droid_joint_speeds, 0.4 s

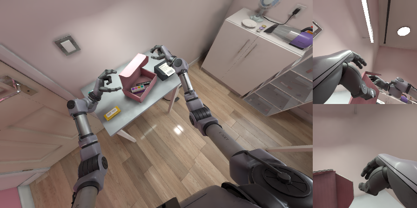R joints 40 12 70 66 -32 -7, 781 -247 176, 59 69 -43, 76 -29 58, 18, tips 15 31 124, 22 63 125, 5 63 125, -11 40 66, -27 38 59. L joints 38 3 66 109 -65 -33, 643 28 199, -9 -99 -7, -72 12 -69, 72, tips 15 -3 124, 24 -90 126, 5 -90 125, -11 -40 66, -27 -38 59. Torso joints 456. Base. Camera 216 -25 668, 39 -17 -90, -41 -91 0

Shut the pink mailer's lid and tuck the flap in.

[0.10, -0.09, -0.21, 0.01, 0.10, -0.13, 0.81, 0.000, 0.000, 0.000, 0.000, 0.000, 0.000, 0.000, 0.000, 0.000, 0.000, 0.000, 0.000, 0.000, 0.000, 0.000, 0.05, -0.01, -0.11, 0.02, -0.06, -0.05, 0.25, 0.000, 0.000, 0.000, 0.000, 0.000, 0.000, 0.000, 0.000, 0.000, 0.000, 0.000, 0.000, 0.000, 0.000, 0.000, 0.000, 0.000, 0.000, 0.000]
